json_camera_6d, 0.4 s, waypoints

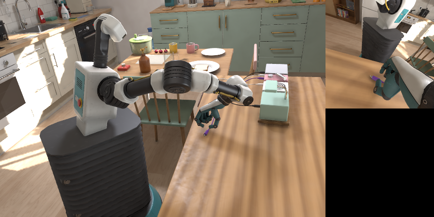R 190 87 1176, -6 98 19, -88 -14 44, 10, tips 18 29 107, 18 64 108, 6 44 74, -10 40 66, -21 40 59. Base. Camera 1468, -10 -87 -47
{"arm": {"position": [0.190, 0.087, 1.176], "rotation": [-0.462, 0.139, -0.876, -0.884, -0.141, 0.445], "gripper": 0.010, "thumb": [0.018, 0.029, 0.107], "index": [0.018, 0.064, 0.108], "middle": [0.006, 0.044, 0.074], "ring": [-0.010, 0.040, 0.066], "little": [-0.021, 0.040, 0.059]}, "base": [0.000, 0.000, 0.000]}

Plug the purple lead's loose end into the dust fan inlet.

{"arm": {"position": [0.189, 0.117, 1.185], "rotation": [-0.505, 0.131, -0.853, -0.860, -0.167, 0.483], "gripper": 0.010, "thumb": [0.018, 0.029, 0.107], "index": [0.018, 0.064, 0.108], "middle": [0.006, 0.044, 0.074], "ring": [-0.010, 0.040, 0.066], "little": [-0.021, 0.040, 0.059]}, "base": [0.000, 0.000, 0.000]}
